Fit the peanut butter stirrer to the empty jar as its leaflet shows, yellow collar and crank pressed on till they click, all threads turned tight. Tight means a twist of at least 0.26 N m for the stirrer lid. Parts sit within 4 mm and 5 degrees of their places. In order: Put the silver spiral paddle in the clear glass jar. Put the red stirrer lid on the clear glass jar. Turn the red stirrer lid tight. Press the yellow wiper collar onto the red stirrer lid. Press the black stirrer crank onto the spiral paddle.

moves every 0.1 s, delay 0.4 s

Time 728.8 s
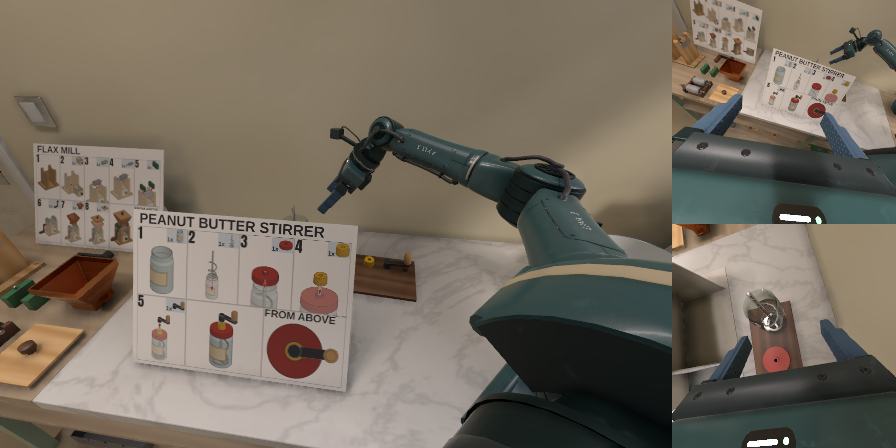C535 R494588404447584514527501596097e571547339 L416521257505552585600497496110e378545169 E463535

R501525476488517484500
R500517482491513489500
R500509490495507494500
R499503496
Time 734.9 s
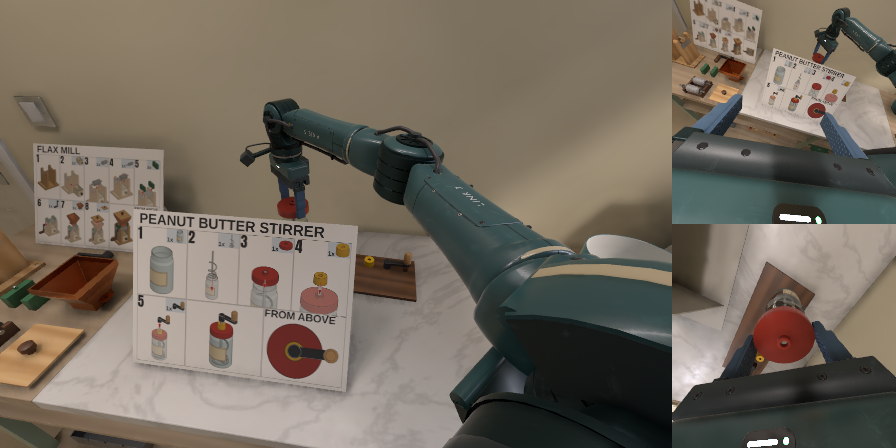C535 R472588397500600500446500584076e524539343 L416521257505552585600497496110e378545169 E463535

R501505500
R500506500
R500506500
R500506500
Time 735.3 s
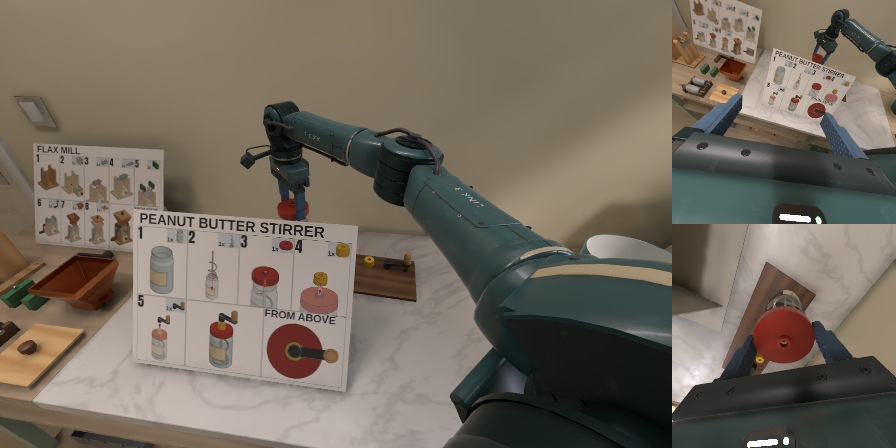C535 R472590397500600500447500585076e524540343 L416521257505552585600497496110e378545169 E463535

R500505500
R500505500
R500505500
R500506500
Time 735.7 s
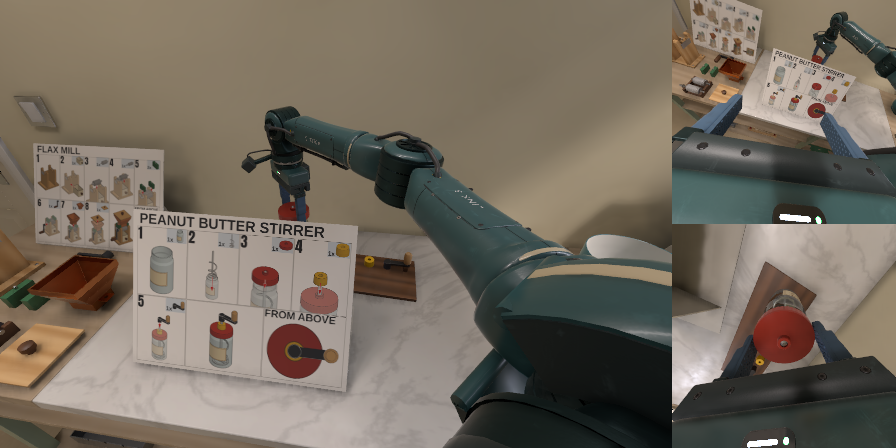C535 R472592397500600500447500585076e525541343 L416521257505552585600497496110e378545169 E463535

R500506500
R500505500
R500505500
R500506500
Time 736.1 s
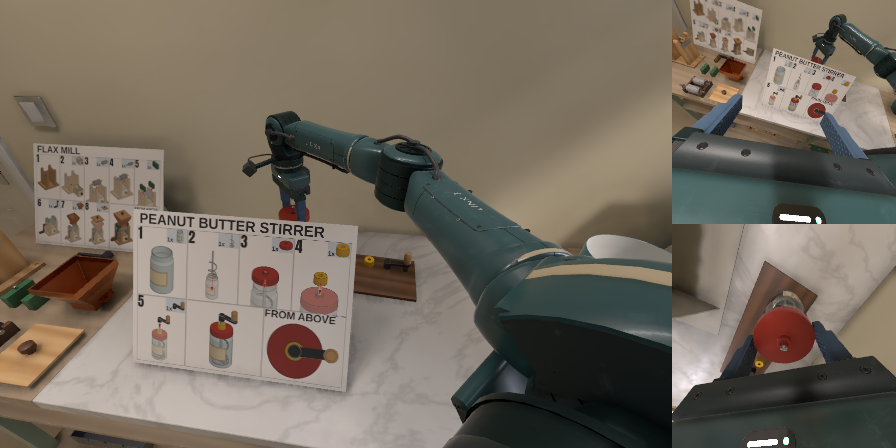C535 R472595397500600500447500585076e525542343 L416521257505552585600497496110e378545169 E463535

R500506500
R501505500
R501505500
R501506500
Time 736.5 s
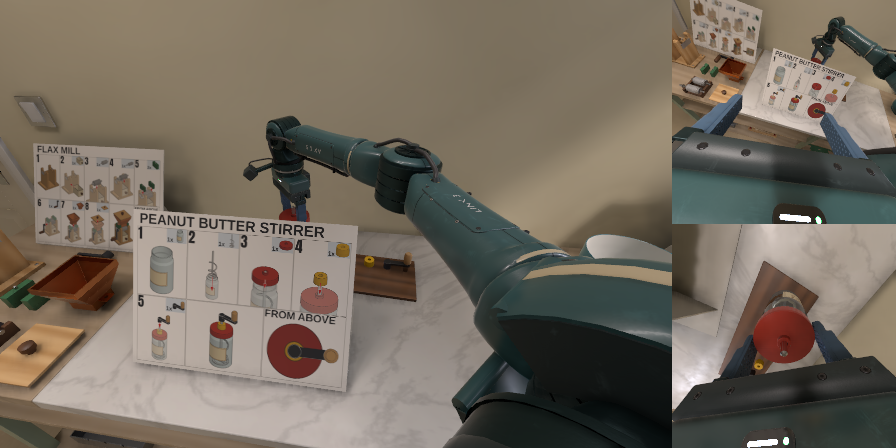C535 R472597397500600500447500585076e525544343 L416521257505552585600497496110e378545169 E463535

R500506500
R500500500
hold
hold
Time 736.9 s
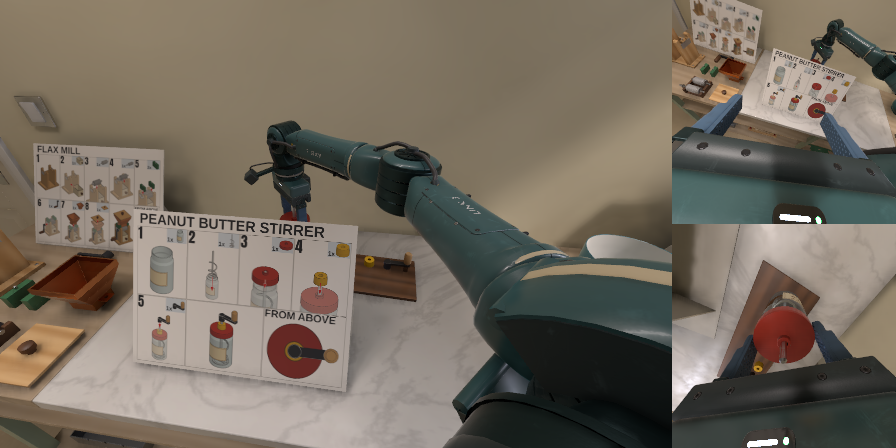C535 R472599397500600500447500585076e525545344 L416521257505552585600497496110e378545169 E463535

hold
hold
hold
R500501500
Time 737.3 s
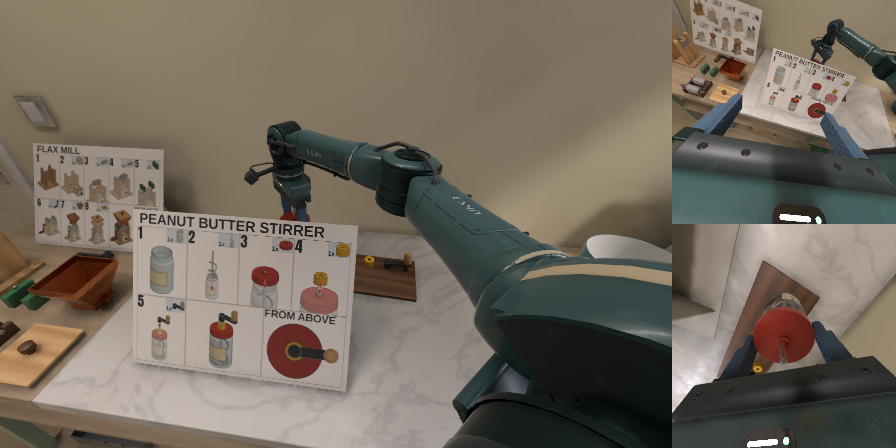C535 R472599397500600500447500585076e525544343 L416521257505552585600497496110e378545169 E463535

R500502500
R500503500
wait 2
R500505500499517500500
R500506500500535500500
R500507500500547500500
R500507501499554500500
R500507500500558500500
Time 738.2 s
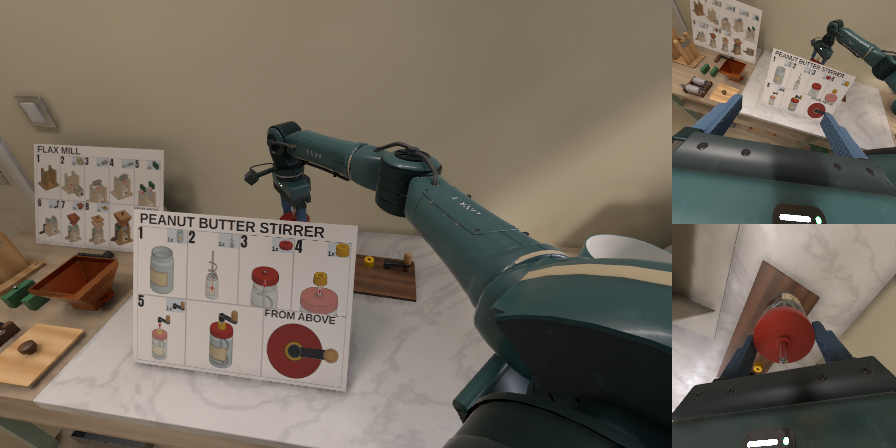C535 R472599397500600500455500589076e525545344 L416521257505552585600497496110e378545169 E463535

R500507500500559500500
R501507500500559500500
R500507500500558499500
R500507500500558500500
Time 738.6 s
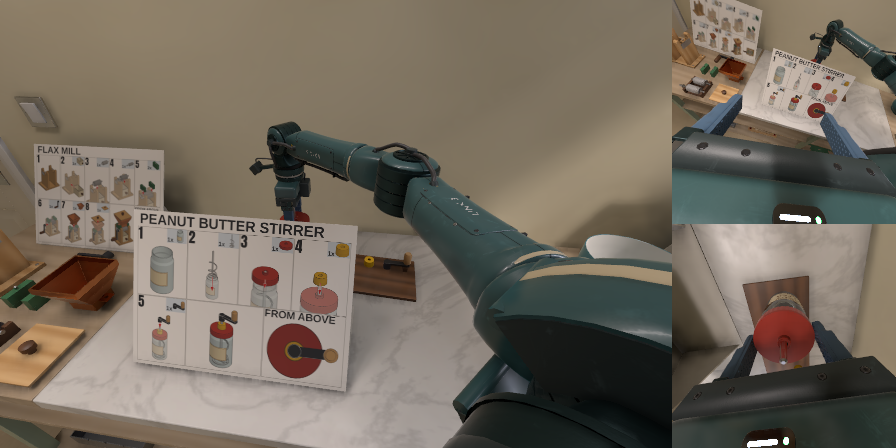C534 R472599397500600500540500592076e525545344 L416521257505552585600497496110e378545169 E463535

R500507500500559500500
R500507500500559499500
R500507500500558499500
R500507500500558499500
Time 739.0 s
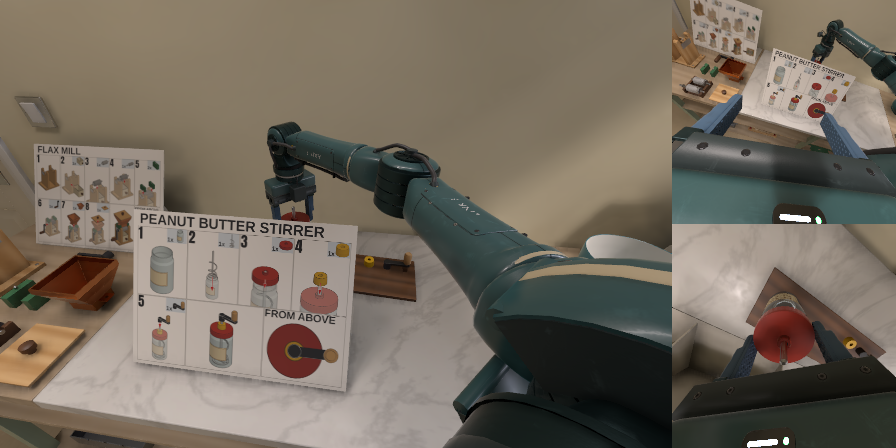C534 R472599397499600500596501529076e525545344 L416521257505552585600497496110e378545169 E463535

R500507500500559499500
R500507500500559499500
R500507500500558499500
R500507500500558499500
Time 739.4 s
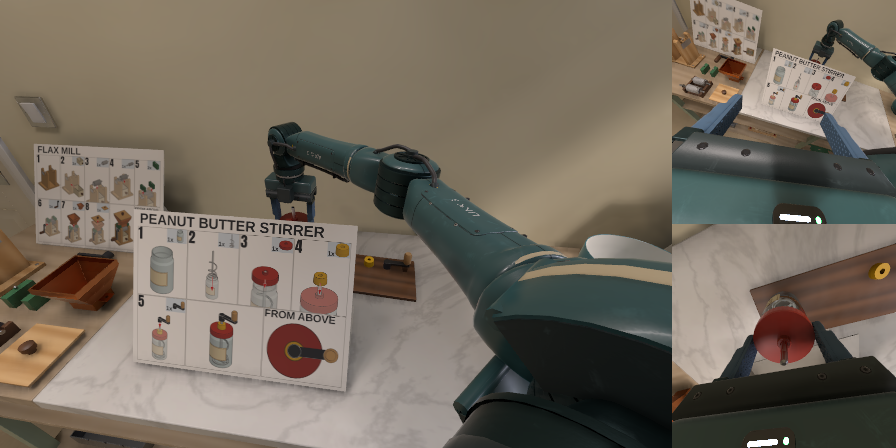C534 R472599397499600500590500456076e524546343 L416521257505552585600497496110e378545169 E463535

R500507500500556499500
R500506500500541499500
R500506501500524499500
R500505501500515499500
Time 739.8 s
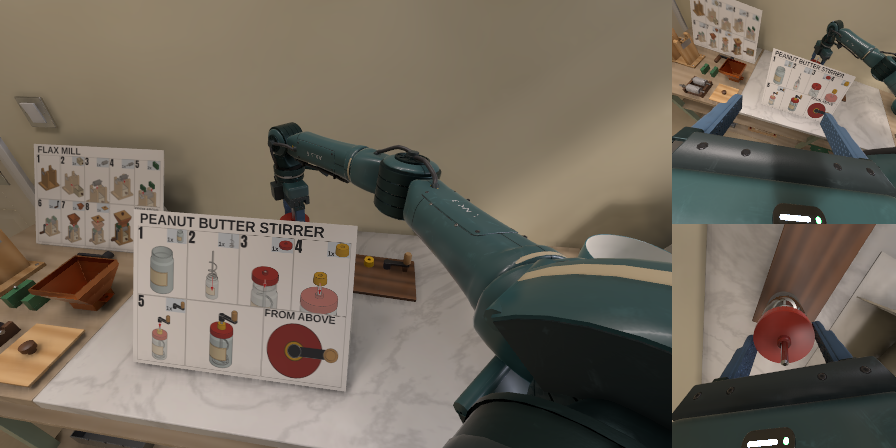C534 R472600397499600500515500401076e525546344 L416521257505552585600497496110e378545169 E463535

R500504500500514499500
R500504500500514499500
R500503501500513499500
R500503501500508499500
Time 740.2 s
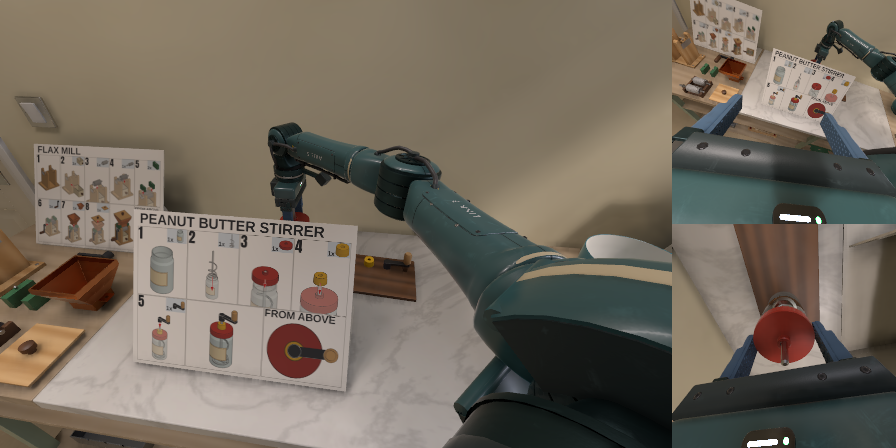C534 R472600397499600500481500402076e525546344 L416521257505552585600497496110e378545169 E463535

hold
R501503500
hold
hold
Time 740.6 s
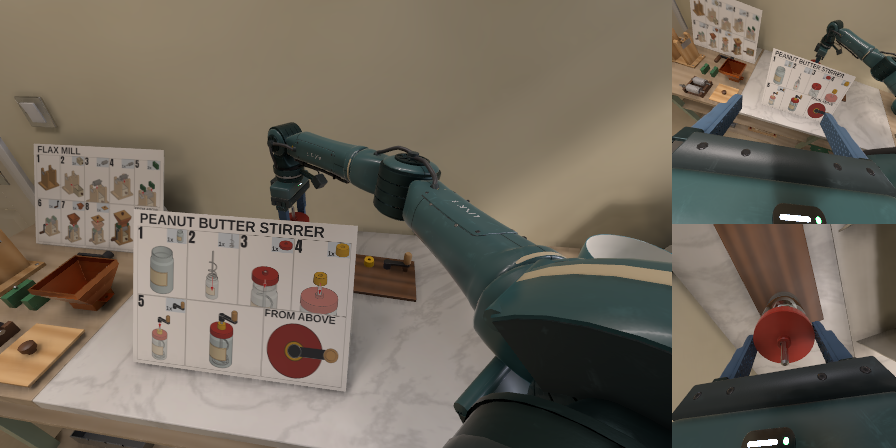C535 R472600397500600500465500406076e524546343 L416521257505552585600497496110e378545169 E463535

R500502501500501500513
R500501501500498499500
R500500500500485499500
R500499499500470500500
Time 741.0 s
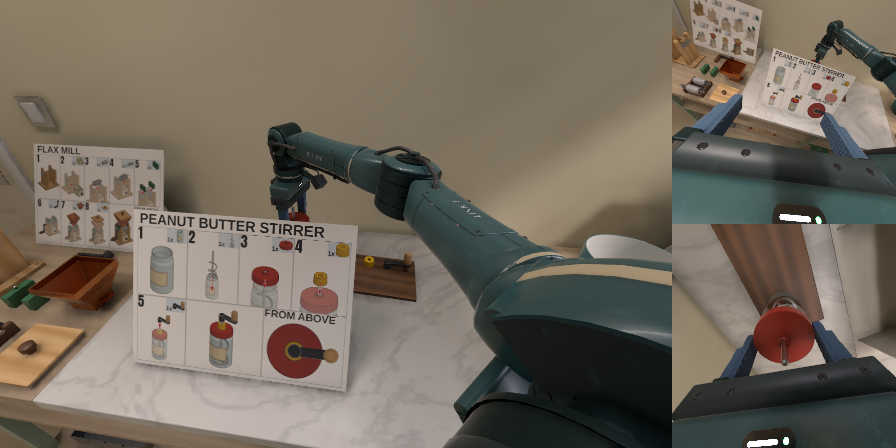C535 R472600397499600500465500406076e525546343 L416521257505552585600497496110e378545169 E463535

R501499500500458500500
R500499500500450500500
R499500500499447500500
R500500500499447500500
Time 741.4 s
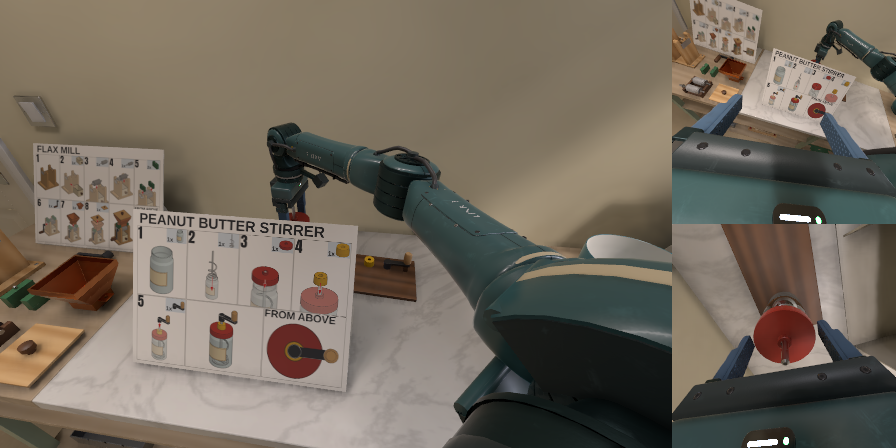C535 R472600397500600500486500401089e525546343 L416521257505552585600497496110e378545169 E463535

R500500500500447500500
R501500500500447500500
R500500500500447500500
R500500500500447500500
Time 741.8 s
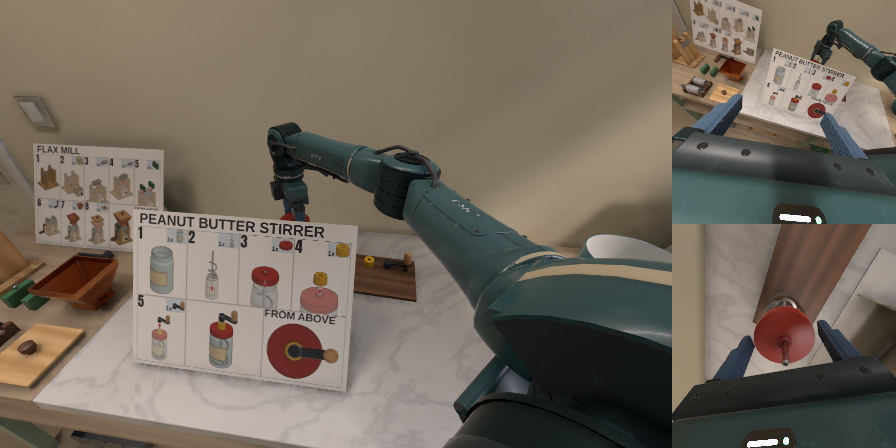C535 R472600397500600499559499419089e524546343 L416521257505552585600497496110e378545169 E463535

R500500500499447501500
R500500501499447501500
R500500500500447500500
R500501500500447500500
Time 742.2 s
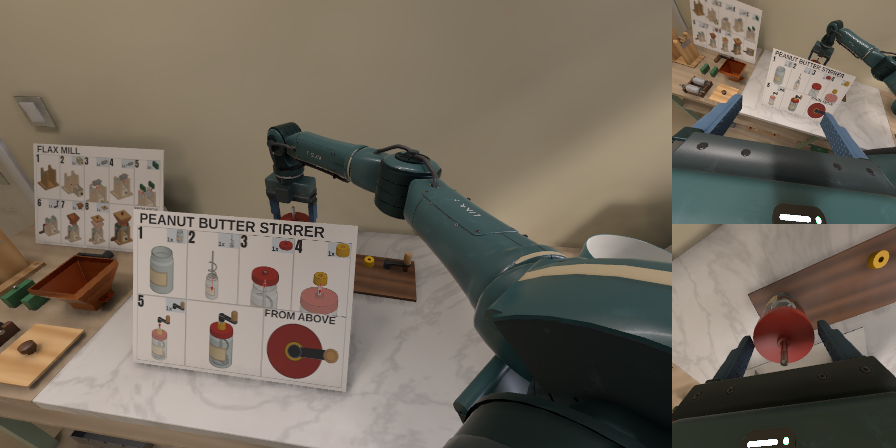C535 R472600397500600500599500485089e525545343 L416521257505552585600497496110e378545169 E463535

R500501500500448500500
R499500500500448500500
R500500500500447500500
R500500500499447500500
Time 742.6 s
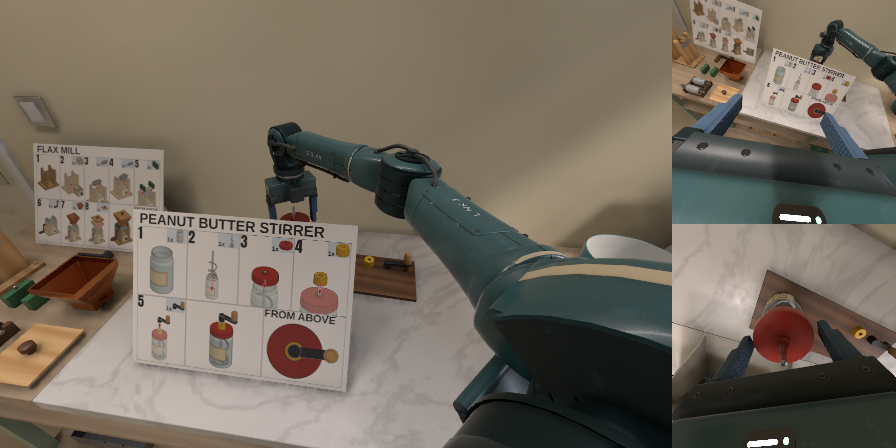C535 R472600397500600500580500560089e525545343 L416521257505552585600497496110e378545169 E463535

R500500500499447500500
R500500500499448500500
R500500500500454501500
R500500500500462501500
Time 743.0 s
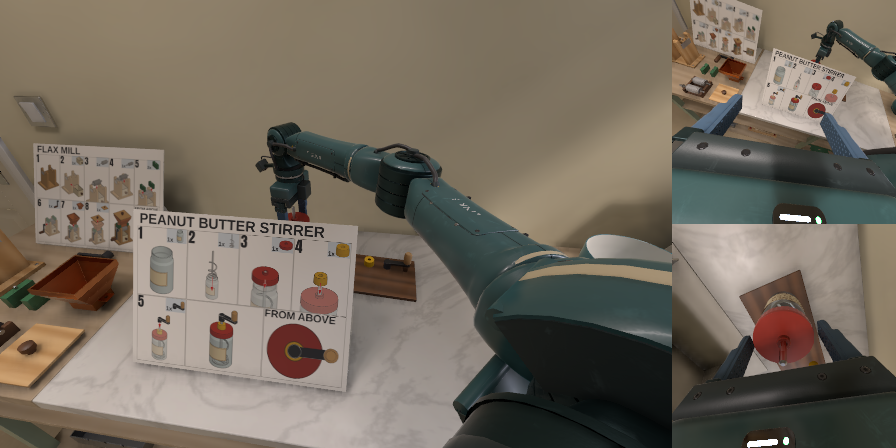C535 R472600397500600500504500600089e525545343 L416521257505552585600497496110e378545169 E463535

R500500500500478500500
R500501500500492499500
R500500500
hold
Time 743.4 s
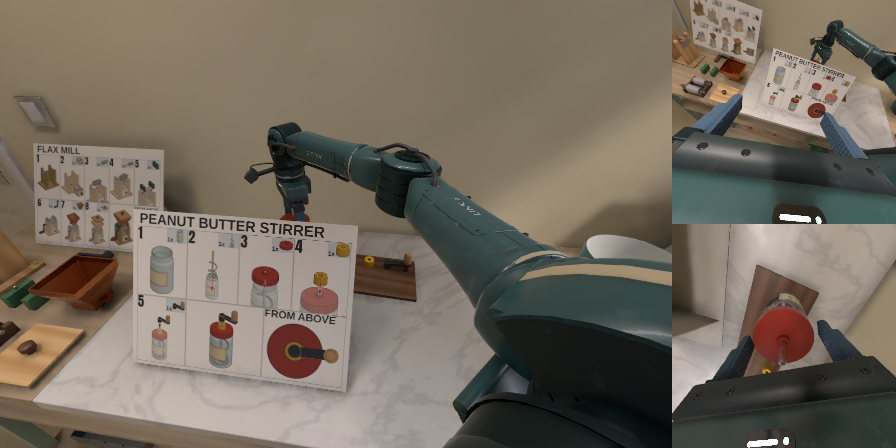C535 R472600397499600500444500583089e525545343 L416521257505552585600497496110e378545169 E463535

R500500500500501500473
hold
R500500500
hold
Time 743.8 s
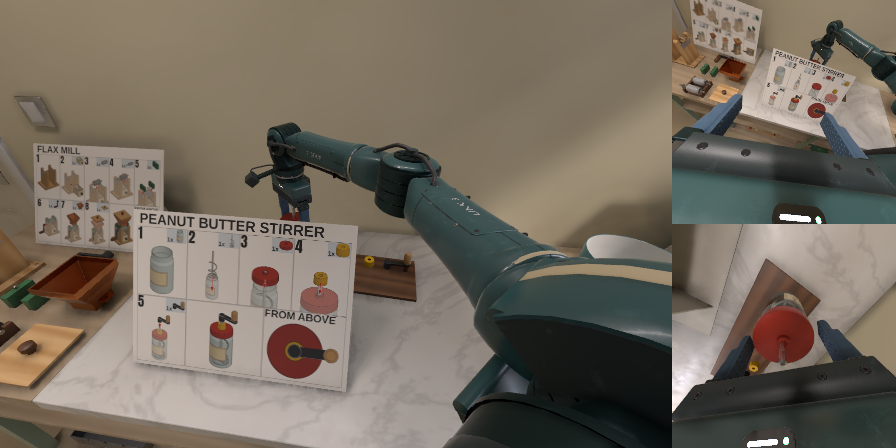C535 R472600397500600500442500581089e525545343 L416521257505552585600497496110e378545169 E463535

R500501500
R500504500
R500507500
R500510500
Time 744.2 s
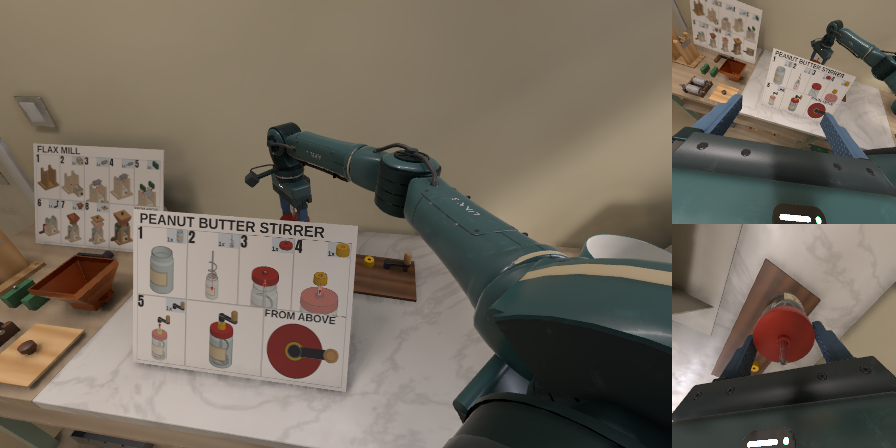C535 R472600397500600500442500582076e525545343 L416521257505552585600497496110e378545169 E463535

R500513500
R500515500
R500516500
R500517501
R500518501
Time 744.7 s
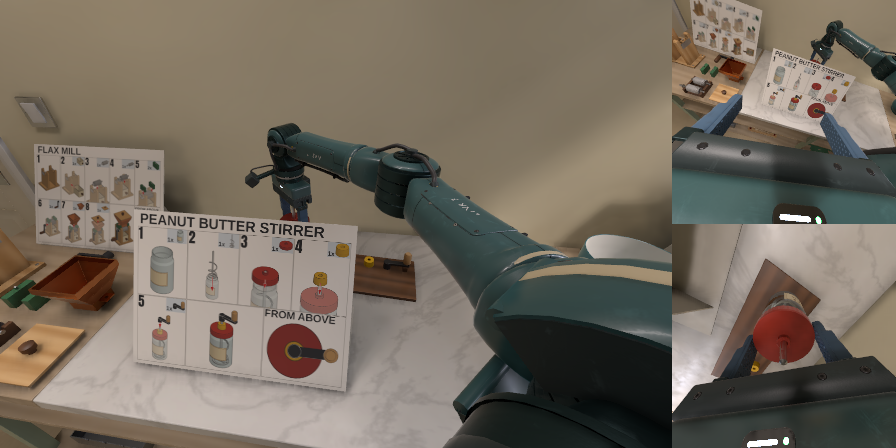C534 R472600398500600500442500582076e524545344 L416521257505552586600497496110e378545169 E463535

hold
R500518500499503500500
R500518500500519500500
R500518500500536500500
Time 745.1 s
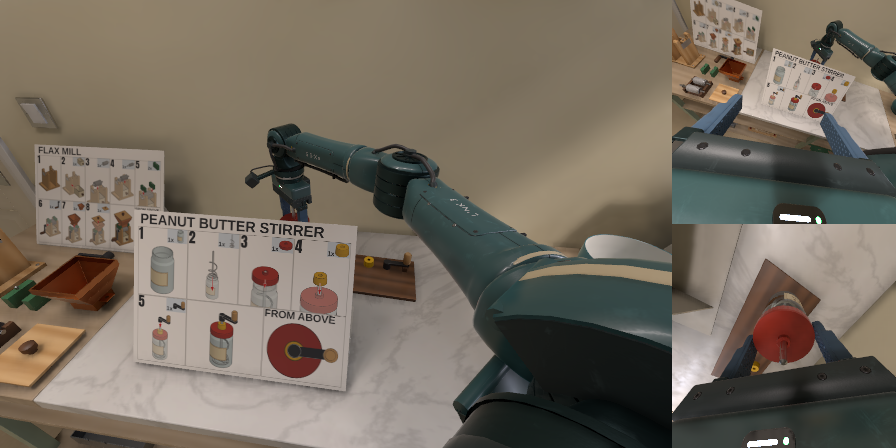C534 R472600398500600500442500582076e524545344 L416521257505552586600497496110e378545170 E463535

R500518501500545500500
R500518501500547500500
R500518501500547500500
R500518501500547500500
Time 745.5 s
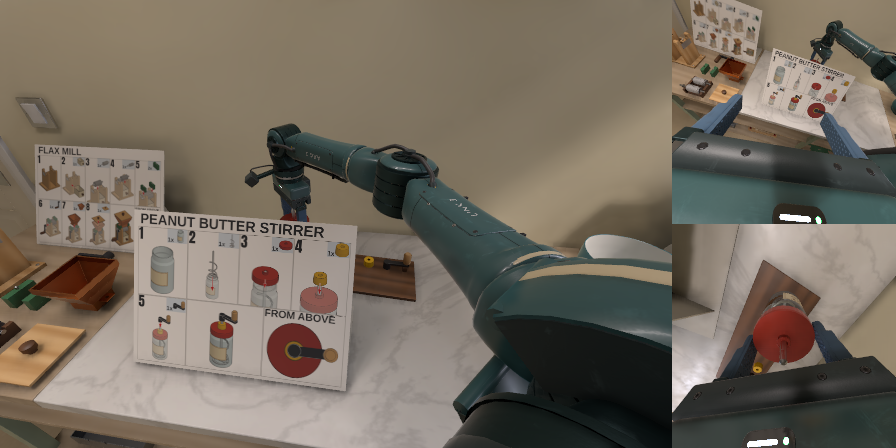C534 R472600398500600500466500594076e524545344 L416521257505552586600497496110e378545170 E463535

R500519501500547500500
R500518501500547500500
R500518501500547499500
R500518501500547499500
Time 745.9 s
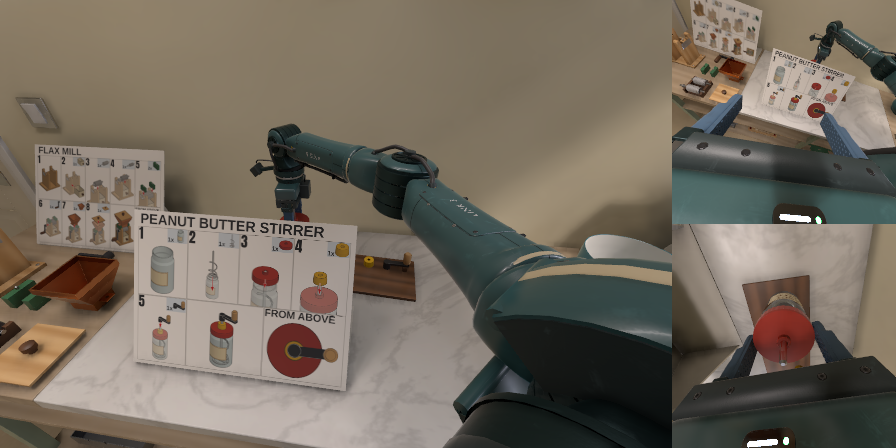C534 R472600398500600500534500594076e524546344 L416521257505552586600497496110e378545170 E463535

R500518501500547499500
R501518501500547499500
R501519501500547499500
R501518501499547499500
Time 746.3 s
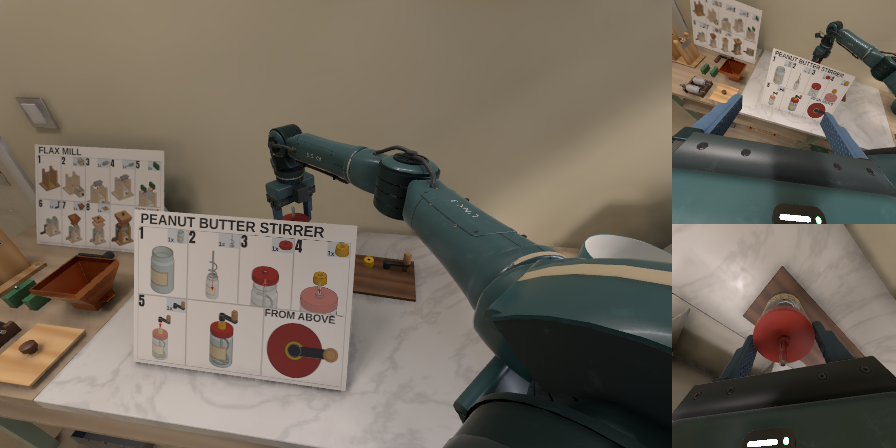C534 R472600398499600500582501558076e524546344 L416521257505551586600497496110e378545170 E463535

R501518501499548499500
R501518501499548499500
R501518501499547499500
R501518501499543499500
